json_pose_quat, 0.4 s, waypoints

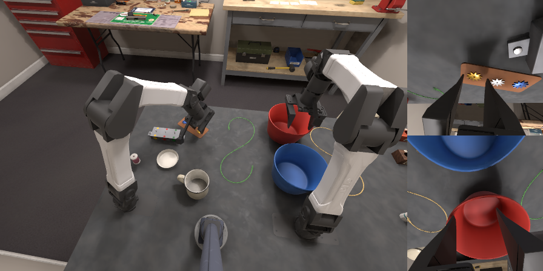R 396 -296 121, -2 1 -100, -2 100 1, 75. L 403 104 22, 35 -23 -91, 52 85 -1, 41. Camera -86 10 637, 60 8 -80, 14 -99 0
{"right": {"position": [0.396, -0.296, 0.121], "rotation": [0.007, 0.012, -1.000, -0.006], "gripper": 0.075}, "left": {"position": [0.403, 0.104, 0.022], "rotation": [0.204, 0.263, 0.941, -0.063], "gripper": 0.041}}

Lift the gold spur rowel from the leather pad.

{"left": {"position": [0.403, 0.104, 0.020], "rotation": [0.203, 0.262, 0.941, -0.062], "gripper": 0.037}}
